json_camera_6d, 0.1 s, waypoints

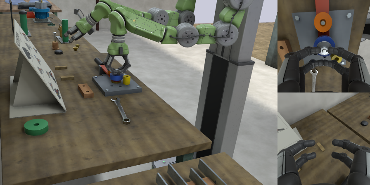R -357 -280 1518, -76 50 41, 24 -37 90, 39, tips 19 -27 130, 18 28 130, -18 27 130, -18 -28 130. L -101 -91 1364, -7 92 40, 94 -8 34, 13, tips 19 15 131, 18 -13 130, -18 -6 130, -18 5 130. Base. Camera 1424, 7 -92 -39
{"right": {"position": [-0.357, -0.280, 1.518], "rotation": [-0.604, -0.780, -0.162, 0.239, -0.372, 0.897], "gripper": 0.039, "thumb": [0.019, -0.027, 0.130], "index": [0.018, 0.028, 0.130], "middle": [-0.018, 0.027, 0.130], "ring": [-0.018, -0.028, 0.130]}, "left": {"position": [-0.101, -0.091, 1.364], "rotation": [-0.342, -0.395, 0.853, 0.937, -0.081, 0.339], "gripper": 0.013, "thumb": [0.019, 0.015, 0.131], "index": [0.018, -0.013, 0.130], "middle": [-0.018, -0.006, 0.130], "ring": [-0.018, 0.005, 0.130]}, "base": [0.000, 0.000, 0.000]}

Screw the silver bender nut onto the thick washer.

{"right": {"position": [-0.356, -0.280, 1.517], "rotation": [-0.603, -0.781, -0.162, 0.244, -0.374, 0.895], "gripper": 0.039, "thumb": [0.019, -0.027, 0.130], "index": [0.018, 0.028, 0.130], "middle": [-0.018, 0.028, 0.130], "ring": [-0.018, -0.028, 0.130]}, "left": {"position": [-0.107, -0.090, 1.363], "rotation": [0.106, -0.387, 0.916, 0.992, 0.101, -0.072], "gripper": 0.000, "thumb": [0.019, 0.007, 0.125], "index": [0.018, 0.001, 0.122], "middle": [-0.018, 0.005, 0.123], "ring": [-0.018, -0.006, 0.122]}, "base": [0.001, 0.000, 0.000]}
